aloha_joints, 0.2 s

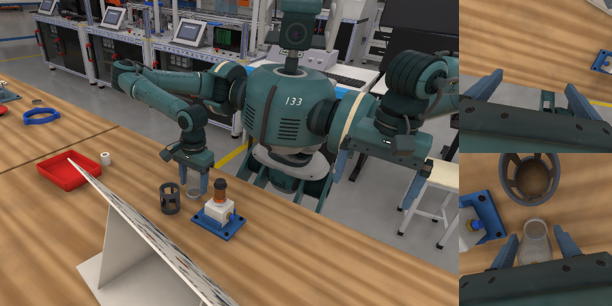R joints 102 39 -99 126 -83 83 -95, 339 -112 40, 0 1 -100, 1 -100 -1, 63. L joints -7 126 30 110 131 -94 34, 347 318 244, 0 0 -100, 0 -100 0, 110. Torso joints 255. Base. Camera 852 328 560, -72 -46 -52, -56 82 6
[-0.127, 2.202, 0.529, 1.926, 2.282, -1.644, 0.597, 1.00, 1.788, 0.683, -1.735, 2.202, -1.449, 1.443, -1.654, 0.57, 0.255, 0.000, 0.000, 0.000]

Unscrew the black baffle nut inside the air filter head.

[-0.127, 2.203, 0.529, 1.926, 2.282, -1.644, 0.597, 1.00, 1.788, 0.684, -1.734, 2.202, -1.449, 1.443, -1.655, 0.60, 0.255, 0.000, 0.000, 0.000]
